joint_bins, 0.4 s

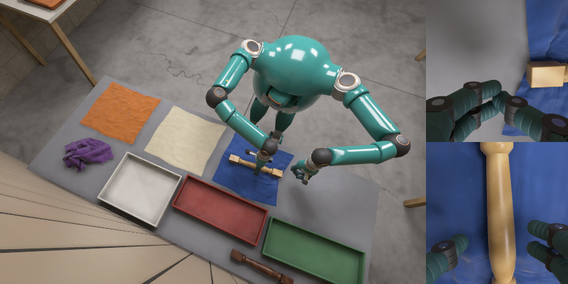R joints 116 36 -88 89 97 -78 -107, 494 12 50, 0 0 -100, -100 -7 0, 57, tips 0 -37 145, 12 38 147, -12 37 147. L joints 103 71 -71 110 -83 89 -28, 480 197 109, -1 -1 -100, -1 -100 1, 0, tips 0 4 145, 12 -4 146, -12 -5 146. Torso joints 409. Base. Camera 922 -72 1116, -39 -15 -91, -40 92 2

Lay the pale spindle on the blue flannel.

123 126 126 127 123 132 129 88 128 132 128 128 124 128 128 124 128 128 128 128 128 128 128 128 0 128 128 128 128 128 128 128 128 128 128 128 128 128
